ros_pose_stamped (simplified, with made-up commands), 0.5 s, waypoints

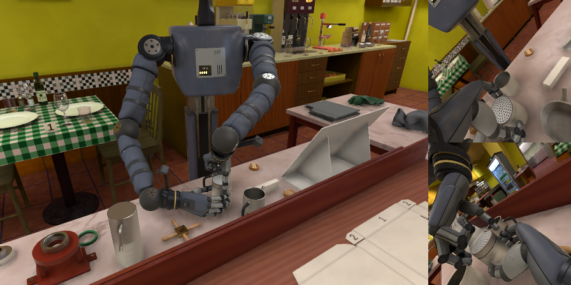R 491 -70 58, -51 83 -20, 85 52 1, 56, tips 15 11 124, 21 82 125, 4 82 125, -13 79 122, -28 78 110. L 484 -57 104, -1 1 -100, 100 -3 -1, 74, tips 15 -2 125, 24 -91 125, 6 -91 125, -10 -40 61, -22 -40 55. Base. Camera 1258 -274 611, -88 22 -42, 25 97 -1
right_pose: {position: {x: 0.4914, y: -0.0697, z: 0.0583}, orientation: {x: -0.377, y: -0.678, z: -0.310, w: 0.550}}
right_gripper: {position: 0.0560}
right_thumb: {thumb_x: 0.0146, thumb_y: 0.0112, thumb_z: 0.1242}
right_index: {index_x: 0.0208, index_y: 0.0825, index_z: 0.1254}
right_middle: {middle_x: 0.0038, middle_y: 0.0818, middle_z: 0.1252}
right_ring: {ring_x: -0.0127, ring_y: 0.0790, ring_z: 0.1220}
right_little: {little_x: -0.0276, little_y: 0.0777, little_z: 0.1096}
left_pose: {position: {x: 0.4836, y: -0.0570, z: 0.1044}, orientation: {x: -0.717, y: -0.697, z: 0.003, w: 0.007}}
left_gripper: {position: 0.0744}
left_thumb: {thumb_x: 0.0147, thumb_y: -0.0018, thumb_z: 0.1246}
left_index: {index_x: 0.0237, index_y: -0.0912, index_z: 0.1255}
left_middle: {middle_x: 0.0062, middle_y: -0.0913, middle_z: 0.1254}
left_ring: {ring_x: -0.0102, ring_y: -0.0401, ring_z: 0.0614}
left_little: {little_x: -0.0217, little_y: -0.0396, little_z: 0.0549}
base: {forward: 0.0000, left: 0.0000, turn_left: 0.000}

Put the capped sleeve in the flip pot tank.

right_pose: {position: {x: 0.4877, y: -0.0711, z: 0.0594}, orientation: {x: -0.444, y: -0.637, z: -0.363, w: 0.515}}
right_gripper: {position: 0.0409}
right_thumb: {thumb_x: 0.0160, thumb_y: 0.0382, thumb_z: 0.1192}
right_index: {index_x: 0.0206, index_y: 0.0664, index_z: 0.1234}
right_middle: {middle_x: 0.0039, middle_y: 0.0737, middle_z: 0.1240}
right_ring: {ring_x: -0.0123, ring_y: 0.0760, ring_z: 0.1215}
right_little: {little_x: -0.0275, little_y: 0.0784, little_z: 0.1096}
left_pose: {position: {x: 0.4836, y: -0.0557, z: 0.1042}, orientation: {x: -0.349, y: -0.937, z: -0.002, w: 0.007}}
left_gripper: {position: 0.0745}
left_thumb: {thumb_x: 0.0151, thumb_y: -0.0022, thumb_z: 0.1246}
left_index: {index_x: 0.0235, index_y: -0.0914, index_z: 0.1254}
left_middle: {middle_x: 0.0064, middle_y: -0.0916, middle_z: 0.1253}
left_ring: {ring_x: -0.0100, ring_y: -0.0400, ring_z: 0.0645}
left_little: {little_x: -0.0212, little_y: -0.0387, little_z: 0.0593}
base: {forward: 0.0001, left: 0.0000, turn_left: 0.000}
